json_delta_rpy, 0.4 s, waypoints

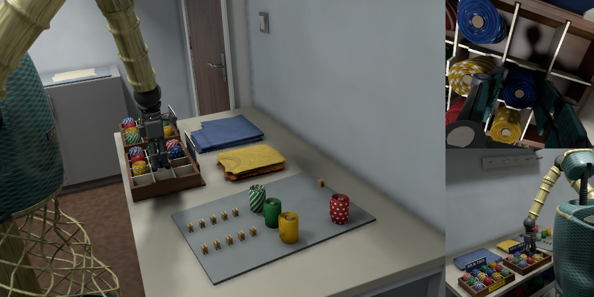R 484 104 82, 0 0 -100, 27 -96 0, 54. Base. Camera 721 -1089 630, -1 91 -41, 100 -3 -9

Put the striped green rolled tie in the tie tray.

{"arm": {"position": {"x": 12.4, "y": -9.9, "z": 52.3}, "rotation": {"roll": 0.0, "pitch": -0.1, "yaw": 0.0}}, "base": {"forward": 0.2, "left": 0.0, "turn_left": 0.0}}
